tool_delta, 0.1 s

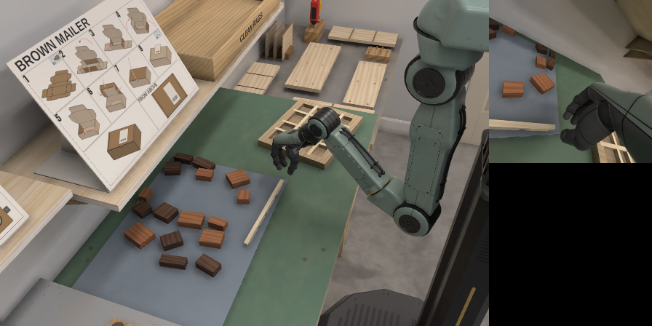R 102 979 1164, 0 100 2, -62 -2 79, 20, tips 20 37 149, 31 75 150, 8 76 150, -13 48 80. Base. Camera 1050, -2 64 77, 100 3 0

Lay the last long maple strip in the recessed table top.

R544481499501502481499t500500500i500500500m500500501r500500499 B500500500
